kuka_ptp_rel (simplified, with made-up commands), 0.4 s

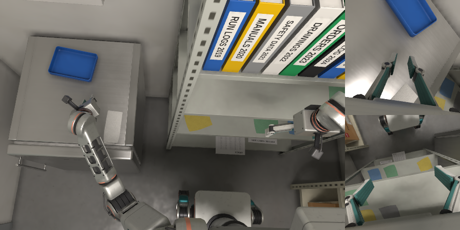R joints 124 20 -92 103 -94 113 -135, 415 -58 389, 0 0 -100, 0 100 0, 144. L joints 17 31 28 91 59 -100 -137, 589 675 79, 59 15 -79, 53 -82 23, 30. Torso joints 361. Camera 212 372 1258, 27 -5 -96, 4 -100 6

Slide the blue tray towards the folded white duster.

L: PTP_REL {A1 10.23, A2 -3.18, A3 -12.16, A4 -12.50, A5 -31.49, A6 11.42, A7 15.40}
